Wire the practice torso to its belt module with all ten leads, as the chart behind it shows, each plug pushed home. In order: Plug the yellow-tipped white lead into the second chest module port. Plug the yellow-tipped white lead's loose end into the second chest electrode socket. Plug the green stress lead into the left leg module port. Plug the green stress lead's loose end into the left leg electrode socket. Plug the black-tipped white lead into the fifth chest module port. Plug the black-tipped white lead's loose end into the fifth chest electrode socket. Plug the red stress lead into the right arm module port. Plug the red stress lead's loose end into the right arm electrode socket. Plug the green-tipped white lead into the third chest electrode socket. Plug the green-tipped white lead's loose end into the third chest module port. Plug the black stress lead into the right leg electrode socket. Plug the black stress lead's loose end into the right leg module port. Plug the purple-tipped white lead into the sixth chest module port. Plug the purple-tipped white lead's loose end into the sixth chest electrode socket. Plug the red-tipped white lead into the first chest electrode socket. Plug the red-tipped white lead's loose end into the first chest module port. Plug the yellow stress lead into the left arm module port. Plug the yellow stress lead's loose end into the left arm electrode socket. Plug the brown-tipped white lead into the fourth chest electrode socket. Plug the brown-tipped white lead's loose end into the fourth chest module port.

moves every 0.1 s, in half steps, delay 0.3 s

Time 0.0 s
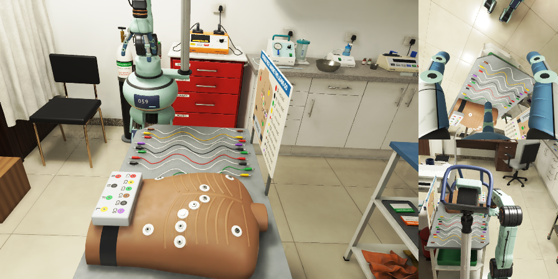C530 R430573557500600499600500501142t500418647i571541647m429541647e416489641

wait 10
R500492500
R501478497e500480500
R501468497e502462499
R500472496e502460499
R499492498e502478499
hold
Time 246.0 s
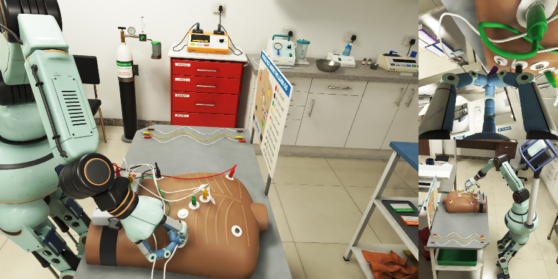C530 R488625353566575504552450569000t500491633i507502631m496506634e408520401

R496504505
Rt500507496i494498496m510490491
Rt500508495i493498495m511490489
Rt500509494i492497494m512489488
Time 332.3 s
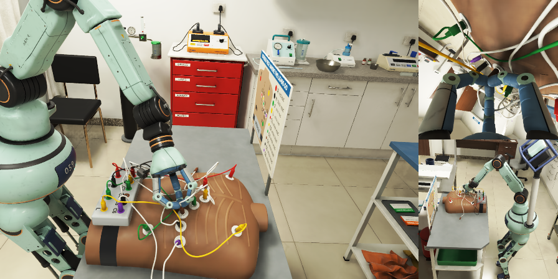C530 R488619375536570438583506555000t500492633i506503630m494507634e416507435

R500500500500500500500t500500497i501501499m501496495
Rt500491499i509505502m492502498
R500496500t500488500i511507503m489504499
R495478503t500488501i510506503m488505501
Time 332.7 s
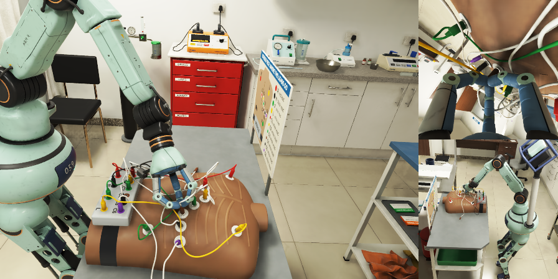C530 R488619375536570438583506555000t500492633i506503630m494507634e416507435

R491464512503500501500t500494500i508505502m493503501
R490454530511502503500t500499500i503502501m497501501
R493452549521504503500
R499466574531506504500i499500500
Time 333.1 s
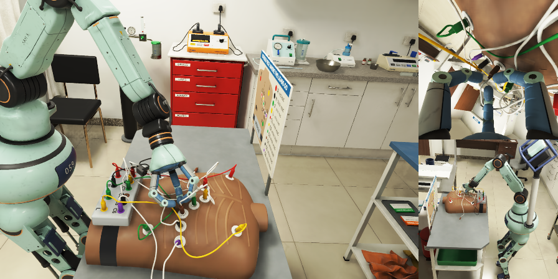C530 R487616376536570438583506555023t500480633i517509632m483510632e414506436

R505484591539508506500m501500500
R509498602546508509500
R510512604551508511500
R511522601556510510500
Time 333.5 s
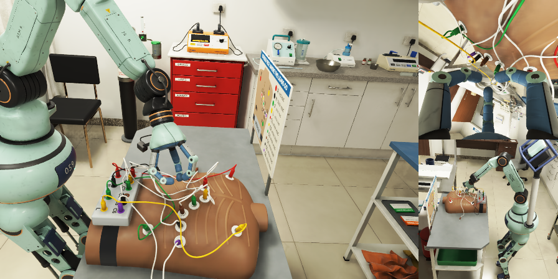C530 R486607389533580450585498553026t500480632i518511633m482510633e406499441

R514528599557510509500
R516536598560508510500
R514544595560508510500
R514548590556510507500
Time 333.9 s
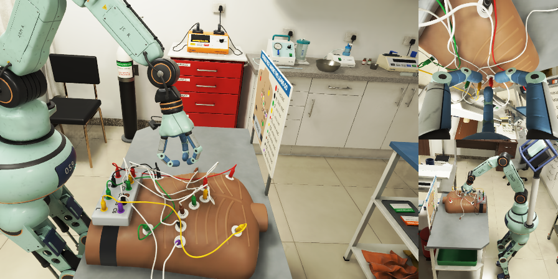C530 R488610412524595481589486543025t500480632i518511633m482510633e406498443

R513556586554508507500
R513564581549508507500
R513570574544508506500
R509568560534506505500
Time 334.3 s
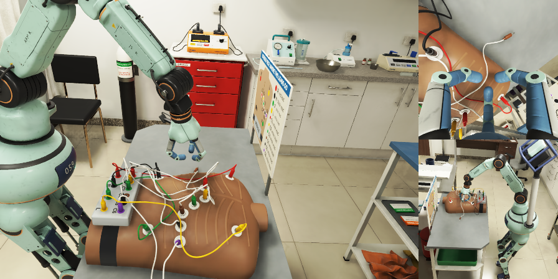C530 R491620433518597519593477529025t500480632i518511633m482510633e414504441

R506568548524504504500
R506560536514502500500
R504552526
R502542518
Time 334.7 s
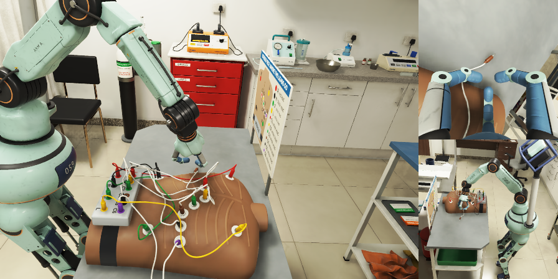C530 R493634448515588544595475518025t500480632i518511633m482510633e425515438

R500532512500500500500
R500516504
hold
hold
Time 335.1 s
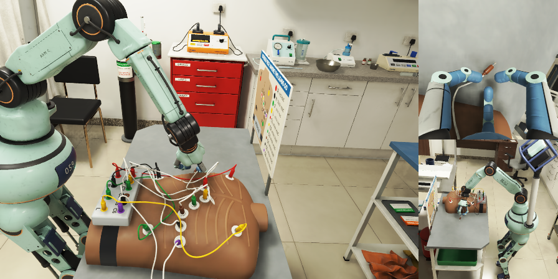C530 R494645454515586548595475516025t500480632i518511633m482510633e431523438

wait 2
R505510504500494500500
R507518507500490500500
R507522507500490500500
R504524507500494500500
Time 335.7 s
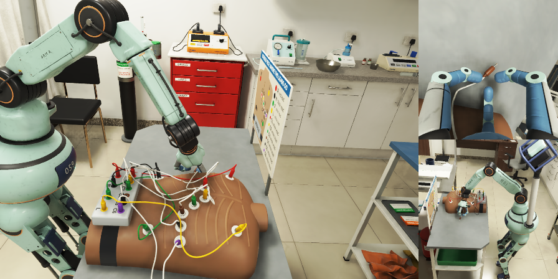C530 R494646454515587548595475516025t500480632i518511633m482510633e432524438

R503520505500496500500
R501516502
hold
R500502500
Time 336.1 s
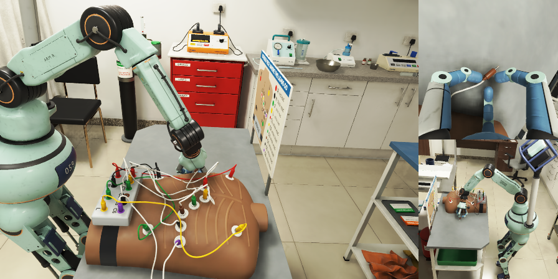C530 R495651456512587549594475522025t500480632i518511633m482510633e435529438

Rm499500500
hold
Rt500504500i496497500m504497500
R501504502
Rt500504500i496497500
R503504501t500504501i496497500m504497501
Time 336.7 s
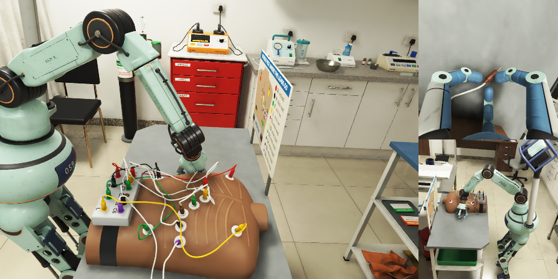C530 R496653456511587549594475523024t500480632i518511633m483511632e436530438

R503506501i496498500m504497500
R501508502t500504500i499500500m504497500
Rt500504500i500501500m504497500
Rt500499500m504498500
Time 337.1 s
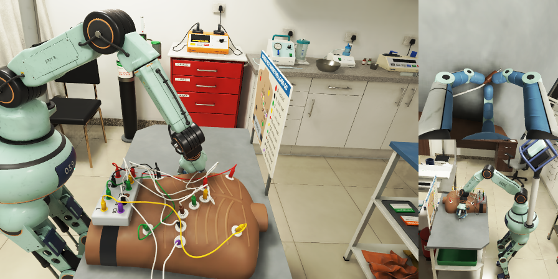C530 R496653456511587549594475523014t500485632i513507633m487508632e436531438

Rt500500499i498499499m502499498
R501508502t500502498i494497497m504497496
hold
hold
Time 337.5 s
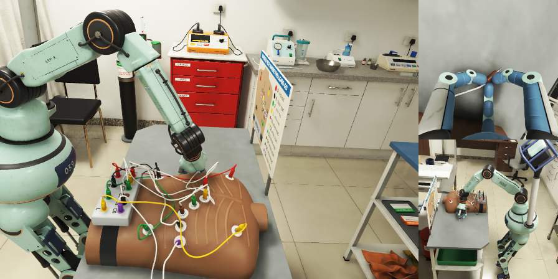C530 R496653456511587549594475523010t500488632i514508632m491506633e436531438

R500498500i496498499
R500488500i497499500
R500478500t500503499i498499500
R500474500t500504498i498499499m504497497
R500476500
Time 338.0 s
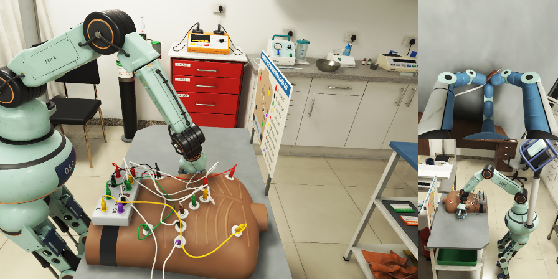C530 R496653456511587549594475523006t500488632i510506630m492505632e436531438

R500478500t500504498i497498498m506496496
R500480500t500505497i496497497m507495495
R500486500i496498498
Rt500504498i498499500m505495497
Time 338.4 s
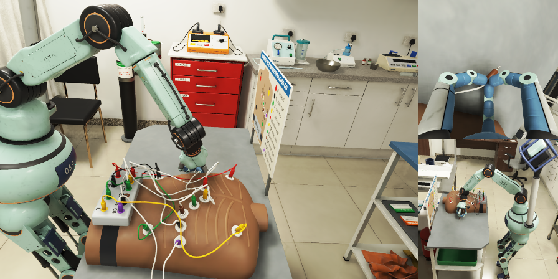C530 R496648456511587549594475523004t500489632i509505630m493506632e434527439

Rt500503499i499500501m504496498
Rt500504498i498500499m505495496
Rt500505497i496499498m507494495
Ri497499498m506495495
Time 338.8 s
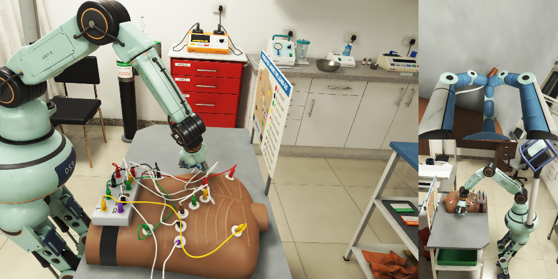C530 R496645456511587549594475523002t500490632i507503629m494506632e433525439

Rt500504498i498500499m504495496
hold
Rm505495496
R500496500
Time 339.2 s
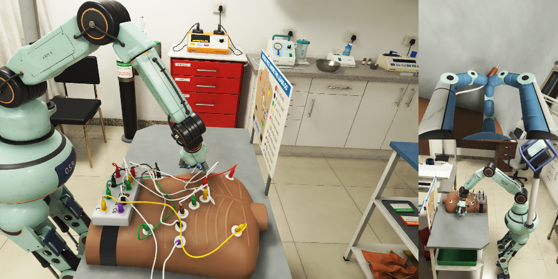C530 R496645456511587549594475523001t500490632i507504630m494506633e433526439

R499480498499500498500
R497460495499502498500
R492442486502510503500
R485432476503518512500
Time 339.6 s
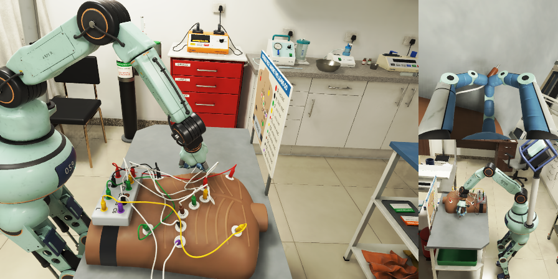C530 R496645456511587549594475523001t500491632i507504630m494506633e433525439

R478426464504524521500
R473424456505530530500t500505497i497499498m506494495
R470432451502532537500i496498498m507493494
R468442449500534538500t500506496i495497497m508493493
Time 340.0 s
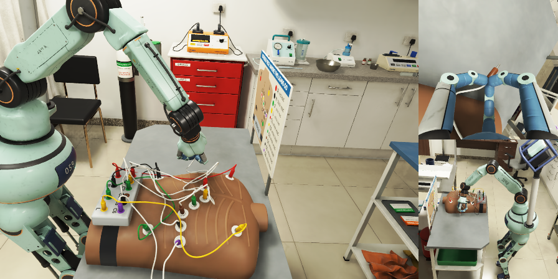C530 R494633453512587548596478516001t500491632i507504630m494506633e427517439

R468450449496534540500t500507495i494497496m509492492
R470456451495532541500t500508495i493497495m510492491
R473462453493532537500i493496495m511491491
R473468453488532538500
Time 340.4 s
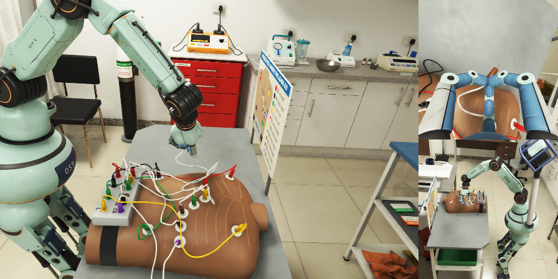C530 R487618443503588548600501491001t500491632i507503630m494506633e420511436

R472470454486532539500
R474474457486532539500
R474476457485532537500
R474478457483530537500
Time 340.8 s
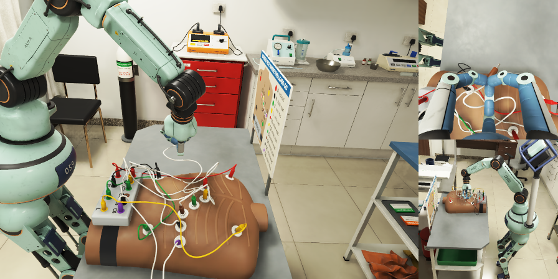C530 R480609432489589544590528466001t500491633i507503630m494506633e418510433

R474478457480530536500
R475480456479530534500
R475482456478530533500
R474482457476530534500
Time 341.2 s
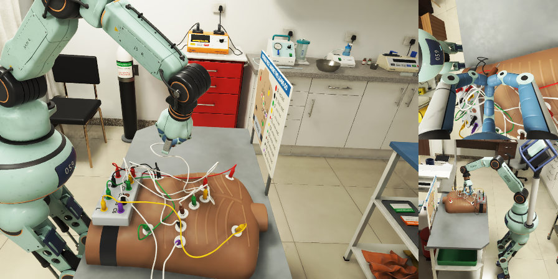C530 R474604422474588539568545442001t500491633i507503630m494506633e418511430

R473482456476530534500
R472484454475532532500
R471488452475532532500
R470490451475530532500i494497496m510492492
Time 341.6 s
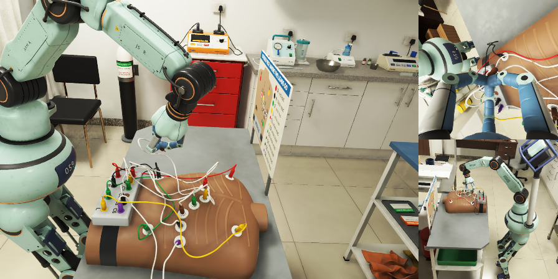C530 R468599412460586532539547421000t500491633i507503630m494506633e420513428

R467496447475530532500i493497495m511491491
R467504447477530531500t500509494i492496494m511491490
R472528454481526530500
R480550463486520527500t500508495i493497495m510492491
